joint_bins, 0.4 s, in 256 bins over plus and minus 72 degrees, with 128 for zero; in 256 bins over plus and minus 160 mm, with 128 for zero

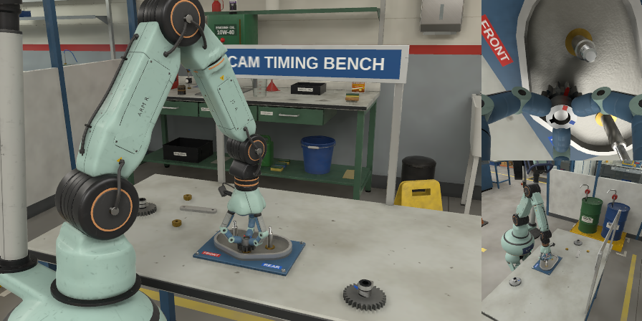R joints 11 18 128 5 27 25, 350 -68 38, 0 2 -100, 76 -64 -1, 23, tips 0 -19 131, 17 9 131, -17 9 131. Torso joints 276. Base. Camera -507 -695 581, 77 57 -29, 59 -80 -2

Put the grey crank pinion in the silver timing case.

128 129 128 128 126 128 14 128 128 128 128 128 128 128 128 128 128 128 128 128
